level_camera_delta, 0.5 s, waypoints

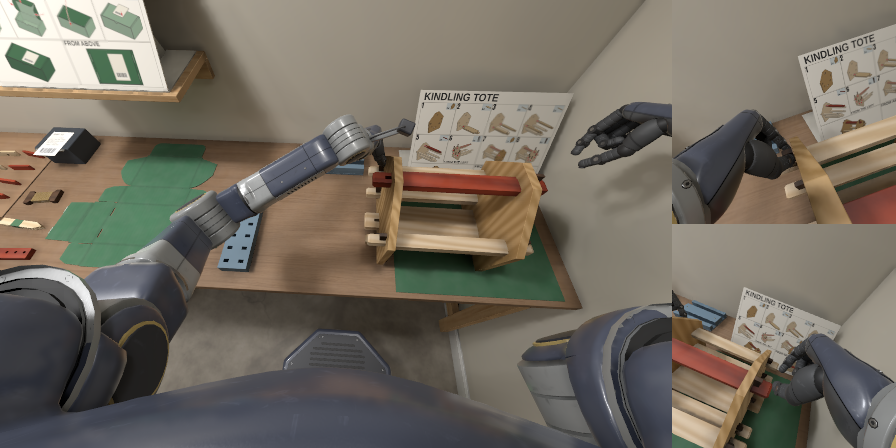R 465 335 340, -34 94 2, 7 0 100, 7, tips 15 31 125, 15 62 125, 6 44 74, -10 40 66, -21 39 59. L 121 477 471, 42 91 6, -3 9 -100, 0, tips 16 -36 124, 16 -54 126, 7 -45 63, -10 -43 56, -22 -41 51. Base. Head 4 60. Camera 1534, 0 87 50, 100 0 0

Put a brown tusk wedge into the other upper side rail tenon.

R499500500500500500499t500500500i500500500m500500500r500500500l501500499 L500512504493500498500t502489496i503512495m500501500r500500501l501500500 B500500500 E499500
